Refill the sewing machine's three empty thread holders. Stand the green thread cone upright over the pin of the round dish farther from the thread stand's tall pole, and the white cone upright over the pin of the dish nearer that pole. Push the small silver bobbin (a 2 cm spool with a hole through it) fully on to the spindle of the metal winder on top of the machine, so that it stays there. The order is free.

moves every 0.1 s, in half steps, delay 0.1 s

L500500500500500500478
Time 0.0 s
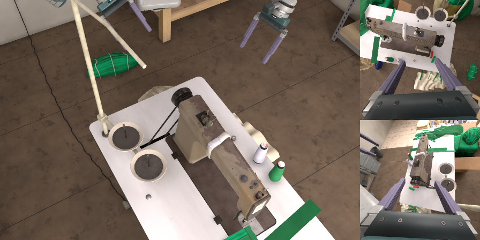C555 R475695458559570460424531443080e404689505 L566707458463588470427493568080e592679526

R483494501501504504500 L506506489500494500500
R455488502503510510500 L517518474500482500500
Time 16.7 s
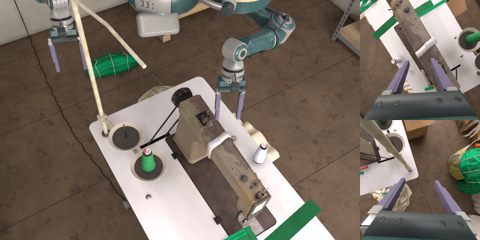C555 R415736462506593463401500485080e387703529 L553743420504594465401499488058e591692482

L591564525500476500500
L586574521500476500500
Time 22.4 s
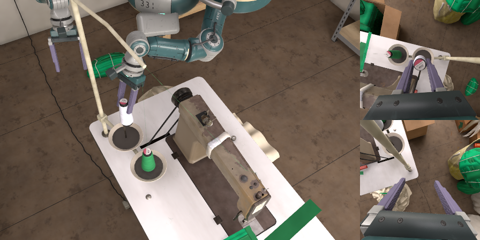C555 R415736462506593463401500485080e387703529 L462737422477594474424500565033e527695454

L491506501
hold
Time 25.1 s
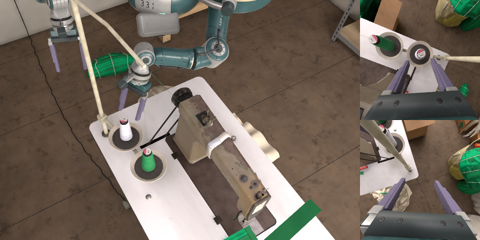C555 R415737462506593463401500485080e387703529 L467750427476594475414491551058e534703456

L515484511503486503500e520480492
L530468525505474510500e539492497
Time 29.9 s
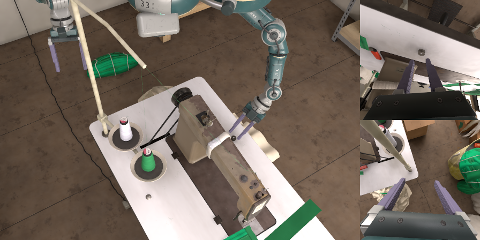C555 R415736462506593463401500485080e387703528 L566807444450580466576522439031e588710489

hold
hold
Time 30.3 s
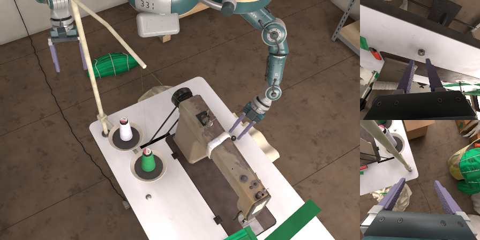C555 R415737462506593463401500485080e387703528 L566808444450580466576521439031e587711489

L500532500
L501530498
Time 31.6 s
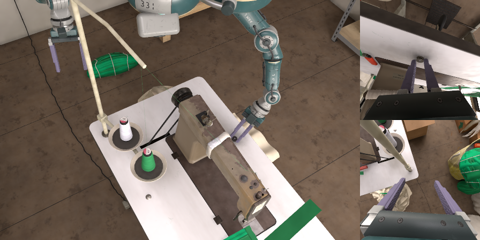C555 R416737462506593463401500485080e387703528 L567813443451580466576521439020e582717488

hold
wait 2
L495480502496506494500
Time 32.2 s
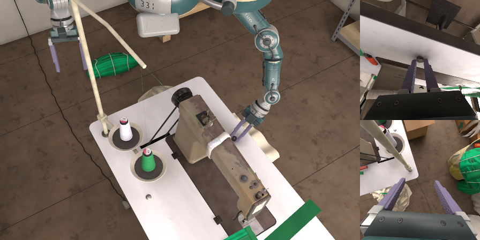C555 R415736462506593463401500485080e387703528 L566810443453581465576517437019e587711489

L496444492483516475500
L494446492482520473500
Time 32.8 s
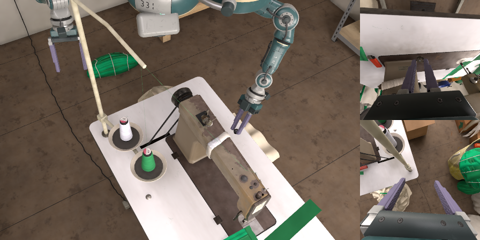C555 R415736462506593463401500485080e387703528 L564793441470585457563484424019e595693491

L493452489487520470500
L492452491489520469500
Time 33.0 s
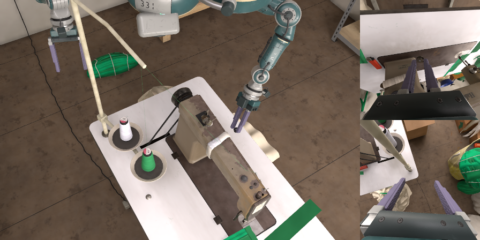C555 R415736462506593463401500485080e387703528 L564788439476586455555474421019e596690492

L491450489490520467500
L487450487490520467500
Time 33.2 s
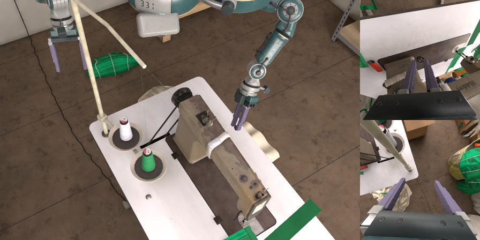C555 R415736462506593463401500485080e387703528 L563783438483587453546465418019e596688493

L487450487492520468500
L487450487492520468500
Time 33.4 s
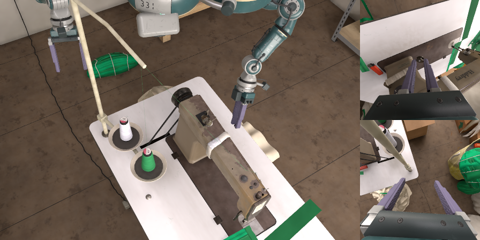C555 R415736462506593463401500485080e387703528 L561778437490587451535457417019e597687494

L486450487495520466500
L483452488495518465500
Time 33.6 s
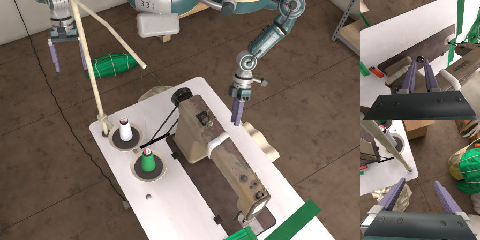C555 R415736462506593463401500485080e387703528 L560772436497586449523451416019e596687493

L481452487497518465500
L481452487497518465500
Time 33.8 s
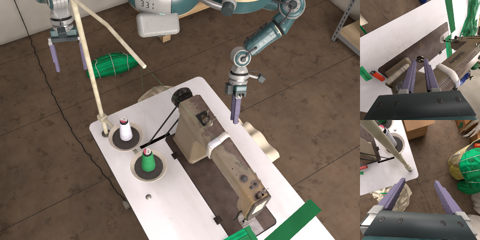C555 R415736462506593463401500485080e387703528 L558767435505585448510447416019e596688491

L480454489499518466500
L476456490499518466500
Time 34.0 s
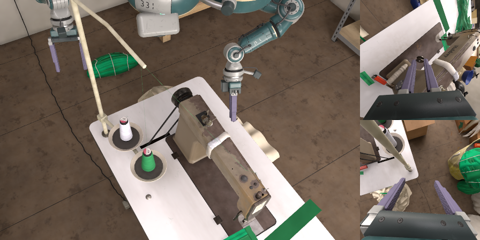C555 R415736462506593463401500485080e387703528 L556762434512583446498446416019e594690488

L475456487502518465500
L474456489502518463500e462520443
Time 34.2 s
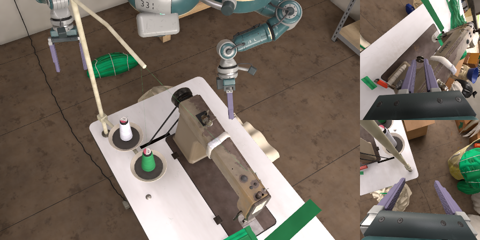C555 R415736462506593463401500485080e387703528 L553757433518581445485447416019e591692483

L472458488503516465500e457512439
L470458490504516463500e450512436
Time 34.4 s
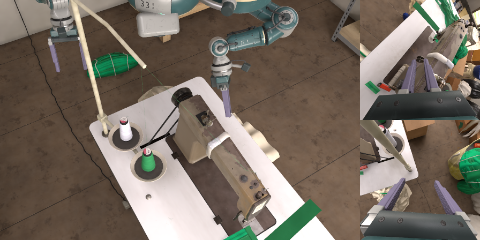C555 R415736462506593463401500485080e387703529 L550752431525579444472451418019e587694476

L470460490506516464500e441510438
L467464493508514465500e438502439
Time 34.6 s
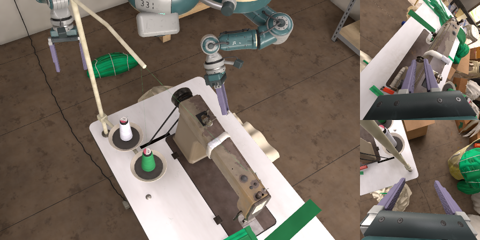C555 R415736462506593463401500485080e387703529 L547748430532576444461457419019e581695470

L461468495510514465500e429480436
L458472498510514465500e417450434
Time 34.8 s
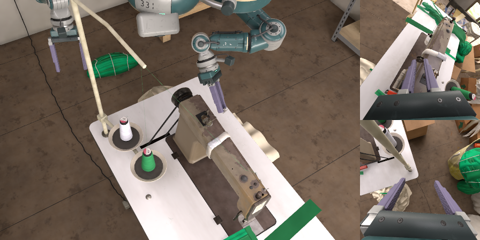C555 R415736462506593463401500485080e387703529 L543744430539573444452465420019e573693463

L458476500510514465500e407428439
L458486507512512466500e400438451
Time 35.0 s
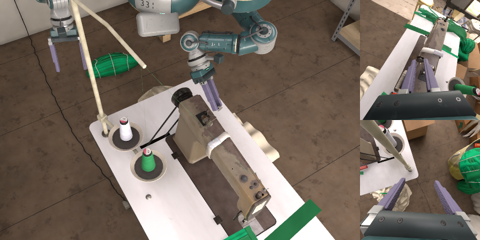C555 R415737462506593463401500485080e387703529 L539741430545569444443474422019e563686456

Re500500500 L456496512512512464500e395460466
L456510517514512465500e395486479
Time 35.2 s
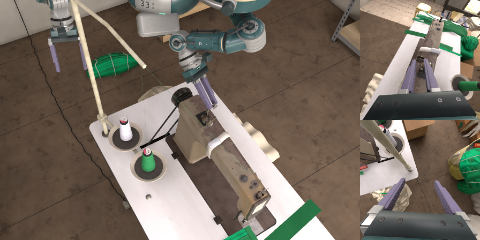C555 R415736462506593463401500485080e387703529 L534740431552565445437485424019e551681453

L460522518515512467500e405498489
L464530517517510468500e408504498
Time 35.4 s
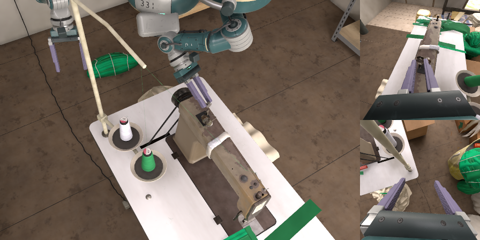C555 R415737462506593463401500485080e387703528 L530741432558560445433498426019e541681452

L471538511517510468500e410508505
L482540502515508474500e425510510
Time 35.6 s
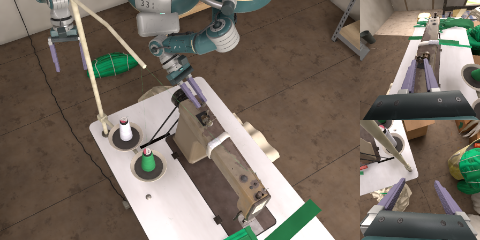C555 R415736462506593463401500485080e387703529 L526745434564556447431511429019e531682452

L494538494511506480500e452510509
L499528489506504489500e470506507
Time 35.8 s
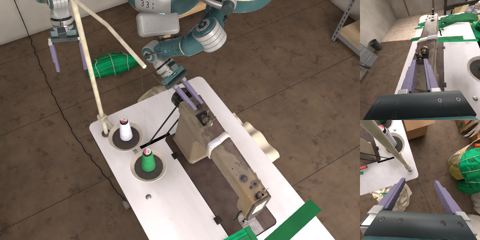C555 R415737462506593463401500485080e387703529 L525749434568552448430521431019e525683453

Le493502502
hold
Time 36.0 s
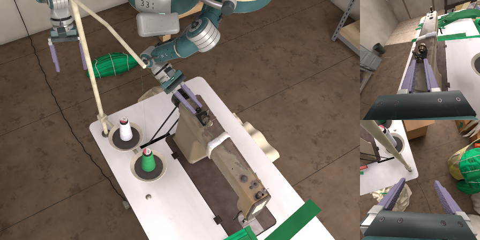C555 R415737462506593463401500485080e387703528 L525752433569550448431524432019e523684454

hold
hold
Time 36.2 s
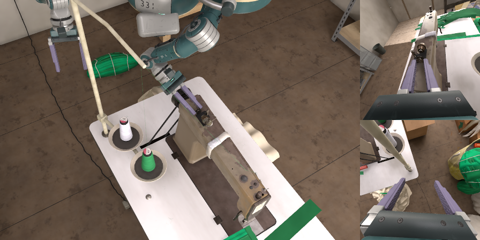C555 R415736462506593463401500485080e387703528 L525752433568551448430524433019e523684454

L504500495
L510498489501500503500
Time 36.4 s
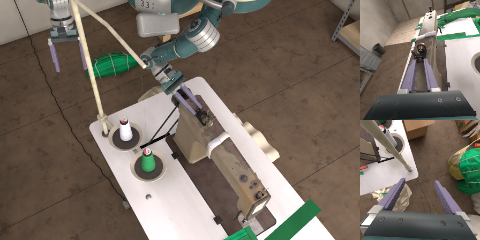C555 R415736462506593463401500485080e387703528 L525752433568551448430524433019e524684454

L511496485
L509496486
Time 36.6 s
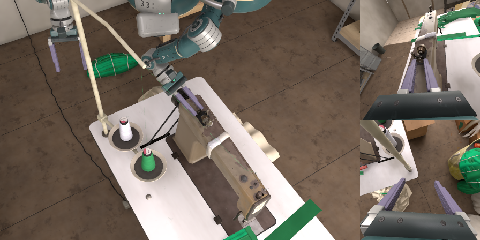C555 R415736462506593463401500485080e387703529 L526751431568552448430524433019e526683453

L508498488
L507500492
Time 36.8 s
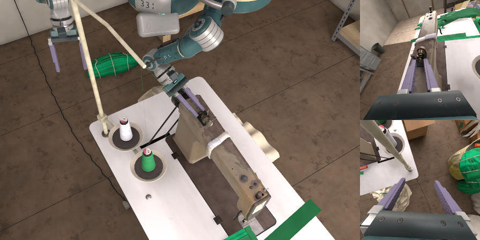C555 R415736462506593463401500485080e387703529 L527751430568552448430524433019e527682453

L504500493
L504500493
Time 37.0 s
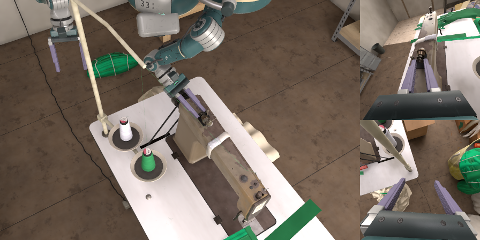C555 R415736462506593463401500485080e387703529 L528751429568552448430524433019e527682453

hold
hold
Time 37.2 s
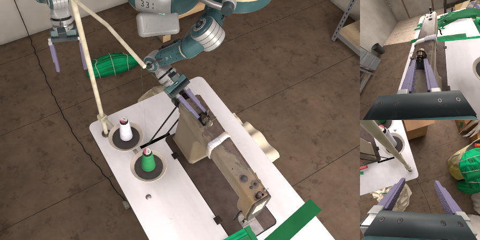C555 R415736462506593463401500485080e387703529 L528751429568552448430524433019e527682453

hold
L501500498500500500512
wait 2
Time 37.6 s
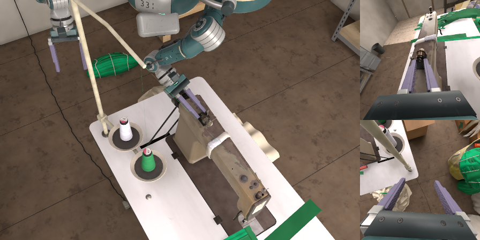C555 R415737462506593463401500485080e387703528 L528751429568552448430524433021e527682453

hold
hold
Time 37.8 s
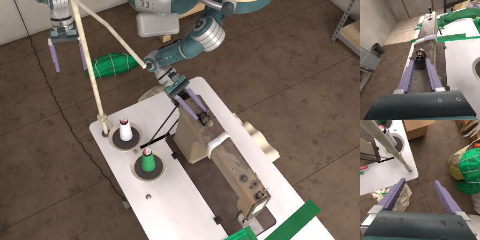C555 R415736462506593463401500485080e387703528 L528751429568552448430524433031e527682453

L503500499
L494494506
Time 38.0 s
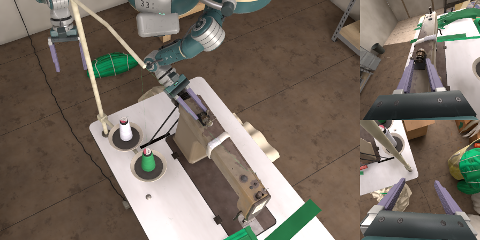C555 R415736462506593463401500485080e387703528 L528751429568552448430524433031e527682453

L477482518
L458468530500500500519
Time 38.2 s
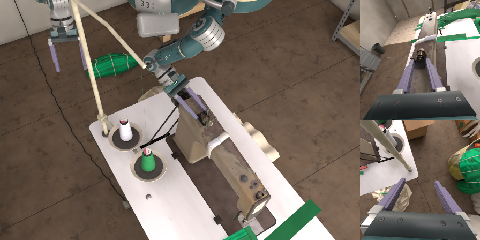C555 R415737462506593463401500485080e387703528 L526749430568552448430524433031e526681453

L447458537
L452458536
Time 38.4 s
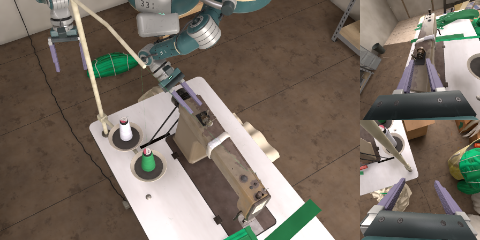C555 R415736462506593463401500485080e387703528 L520745434568552448430524433031e522680454

L460466531
L475478519
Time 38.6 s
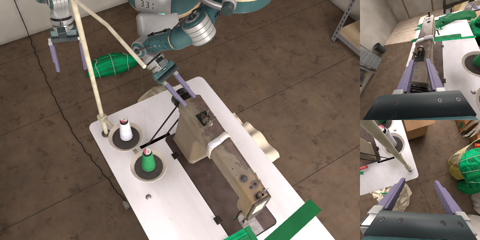C555 R415736462506593463401500485080e387703528 L516741438568552448430524433040e519678455

L489490509
hold
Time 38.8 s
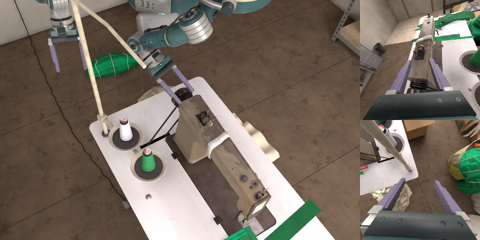C555 R415736462506593463401500485080e387703528 L514740439568552448430524433050e518678456

hold
hold
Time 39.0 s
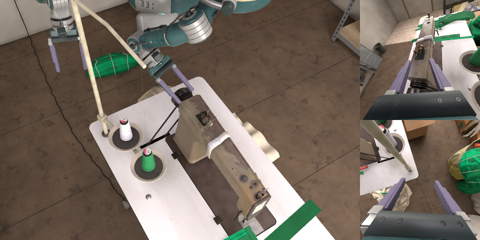C555 R415736462506593463401500485080e387703528 L514740439568552448430524433050e518678456

hold
hold
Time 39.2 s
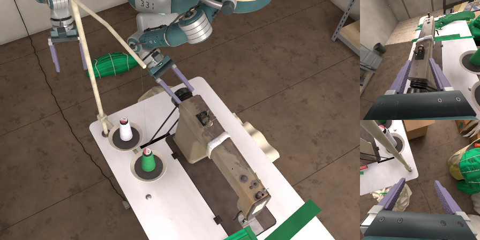C555 R415736462506593463401500485080e387703529 L514740439568552448430524433050e518678456

hold
hold
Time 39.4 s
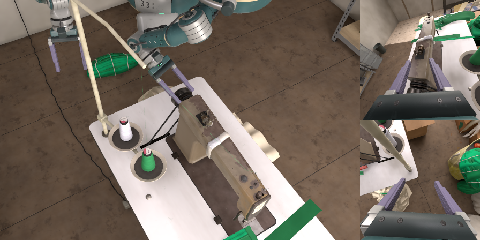C555 R415736462506593463401500485080e387703529 L514740439568552448430524433050e518678456

hold
hold
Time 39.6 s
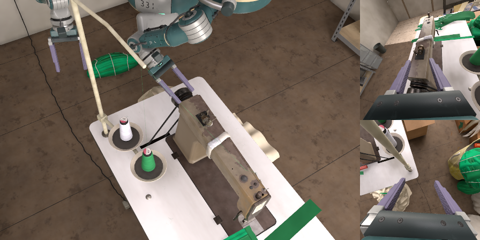C555 R415736462506593463401500485080e387703529 L514740439568552448430524433050e518678456

done
